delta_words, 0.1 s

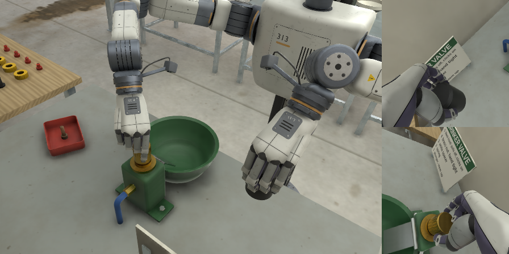R -95 527 525, 0 100 0, 23 0 -97, 30, tips 15 16 124, 15 78 126, 7 43 74, -10 40 66, -21 40 59. L 153 435 378, 0 100 0, 72 0 70, 47, tips 15 -13 124, 21 -75 125, 4 -76 125, -12 -68 122, -28 -70 110. Base. Camera 1508, 3 65 76, 100 -5 0

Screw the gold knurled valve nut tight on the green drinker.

R left 1 down 1 ccw 23 close 1t500500500i500500500m500500499r500500500l500500500 L right 0 close 15t501474494i498514497m501511497r500501500l500500500
